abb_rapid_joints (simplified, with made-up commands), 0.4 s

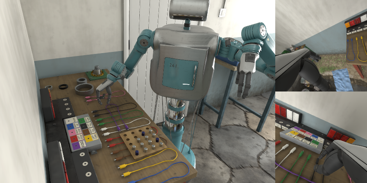R joints -10 28 14 137 8 -89 66, 381 -390 940, 27 18 -95, 59 -81 1, 13, tips 15 27 124, 15 66 125, 6 43 74. L joints 83 50 -42 113 65 -107 46, 489 265 1215, 0 0 -100, -100 0 0, 96, tips 15 12 123, 21 -106 124, 4 -106 125. Torso joints 355. Base. Camera 1286 83 1578, -84 -25 -49, -30 95 3
T_ROB_R: MoveAbsJ [-10.3,28.1,14.2,137.0,8.4,-89.4,65.8], v10, fine, tool0;
T_ROB_R: g_MoveTo 12.6;
T_ROB_R: Set_thumb [15.2,27.3,124.2];
T_ROB_R: Set_index [14.9,66.4,125.3];
T_ROB_R: Set_middle [6.1,43.3,74.0];
T_ROB_L: MoveAbsJ [83.2,49.5,-41.6,112.9,64.7,-106.9,46.4], v10, fine, tool0;
T_ROB_L: g_MoveTo 96.0;
T_ROB_L: Set_thumb [15.2,12.0,123.1];
T_ROB_L: Set_index [21.2,-105.7,124.2];
T_ROB_L: Set_middle [4.1,-106.2,125.3];
Set_torso [354.6];
Set_base [0.0,0.0,0.0];

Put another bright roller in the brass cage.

T_ROB_R: MoveAbsJ [0.3,22.3,-6.7,134.1,-4.8,-92.5,69.2], v300, fine, tool0;
T_ROB_R: g_MoveTo 12.7;
T_ROB_R: Set_thumb [15.4,27.1,124.3];
T_ROB_R: Set_index [14.8,66.3,125.3];
T_ROB_R: Set_middle [5.7,43.7,73.7];
